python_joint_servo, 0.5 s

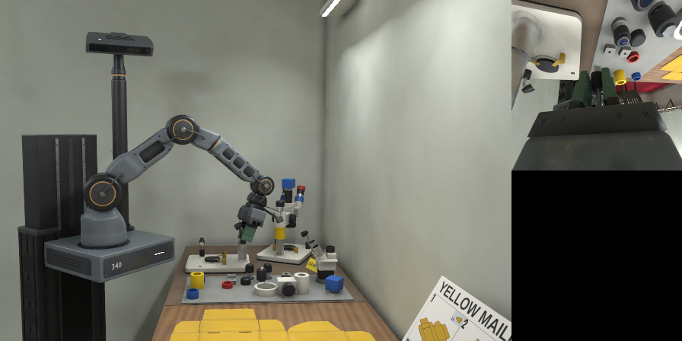R joints -52 45 85 -4 69 -7, 353 360 938, -16 -30 -94, 87 -49 1, 19. Torso joints 546. Base. Camera 1277 -910 1306, -57 82 -9, 82 57 1
arm.servo_j([-0.910, 0.787, 1.489, -0.062, 1.208, -0.116])
arm.gripper.move(0.019)
torso.move(0.546)
base.move(0.000, 0.000, 0.000)

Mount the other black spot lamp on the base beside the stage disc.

arm.servo_j([-0.887, 0.574, 1.903, 0.244, 0.966, 0.449])
arm.gripper.move(0.000)
